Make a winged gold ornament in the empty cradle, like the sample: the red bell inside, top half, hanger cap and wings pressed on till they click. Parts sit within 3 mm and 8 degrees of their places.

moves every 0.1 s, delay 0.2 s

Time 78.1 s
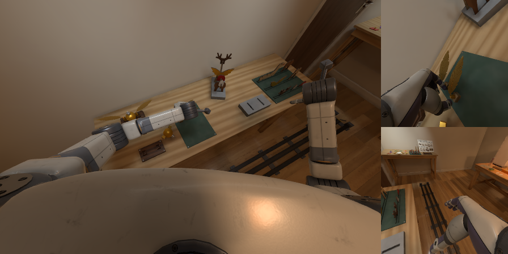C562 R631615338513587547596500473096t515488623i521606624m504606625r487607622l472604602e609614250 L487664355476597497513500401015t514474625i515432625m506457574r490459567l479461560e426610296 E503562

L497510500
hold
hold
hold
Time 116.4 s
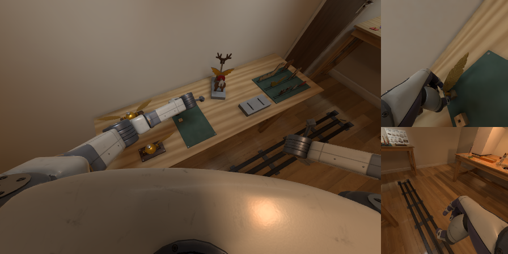C562 R629648298523588543588501452022t515521624i515573626m507543574r490540566l478539559e641561242 L478670369478597489545500411000t515465624i516443625m506457572r490460563l479461556e436609299 E503562

Lm500500497r500500497l501499498
Lm500500497r500500497l500500498
L500499500
L500493500t501490497m500500497r500499497l500500498
L500487500
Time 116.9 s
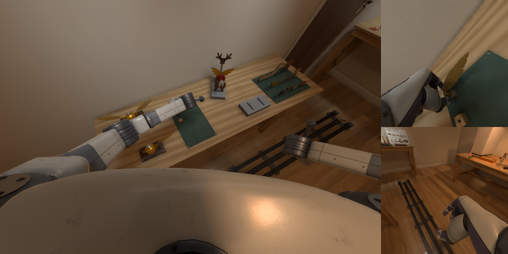C562 R629648298523588543588501452022t515521624i515573626m507543574r490540566l478539559e641561242 L478670369478597489545500411000t515465624i517443625m506456568r490460560l479460554e436609299 E503562

L500483499500503500500m500500497l500499499e490494504
L499481497500508499500
L495480493500518499500m500499498r499499499l500499499
L492480487499527500500
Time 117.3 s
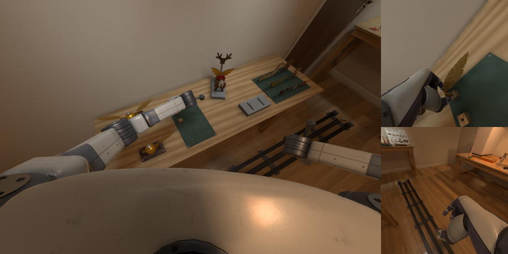C562 R629648298523588543588501452022t515521624i515573626m507543574r490540566l478539559e641560242 L479666368478597489544500410000t515465624i517443625m506456565r490459557l479460552e434608300 E503562

L488480480500532500500
L486481477500533499500r500498499l500499500
L484482474500533499500e443481484
L484483473499533499500
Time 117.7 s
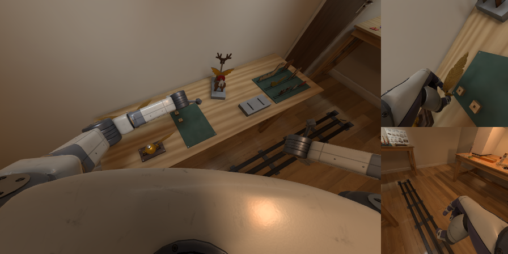C562 R629648298522588543588501452022t515521624i515573626m507543574r490540566l478539559e641561242 L476657364476597497511500401001t515465624i517443625m506455563r490458556l478459551e418606297 E503562

L483484472499533499500
L482484472499534499500
L481486471500533499500
L481487471500533499500
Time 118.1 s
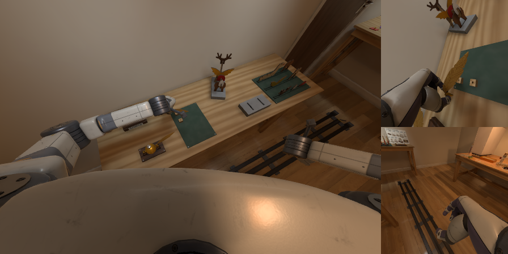C562 R629648298522588543588501452022t515521624i515573626m507543574r490540566l478539559e641560242 L469650353478597508464500407001t515465624i517443625m506455563r490457556l478458551e396597290 E503562

L481488471499533499500
L481488472499533500500
L480490471499533500500
L480491471499533499500
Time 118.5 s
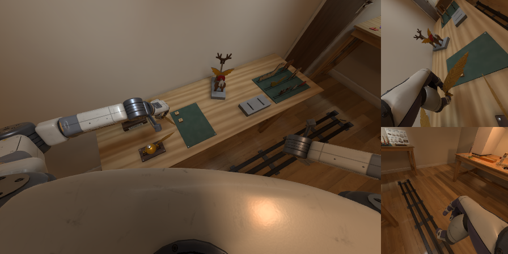C562 R629648298522588543588501452022t515521624i515573626m507543574r490540566l478539559e641561242 L462644341485597517425500434001t515465624i517443625m506455563r490457556l478458551e378583280 E503562

L480493472499533499500
L480494473499532499500
L480496472499533500500
L481497473499533500500
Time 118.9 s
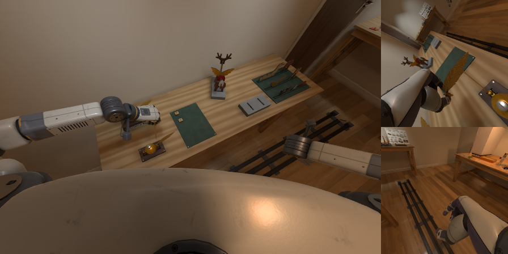C562 R629648298523588543588501452022t515521624i515573626m507543574r490540566l478539559e641561242 L454641329494597522403499475001t515465624i517443625m506455563r490457556l478458551e368568272 E503562

L482499474499533500500
L482502475499533500500
L482506474499534500500
L482510476499534500500
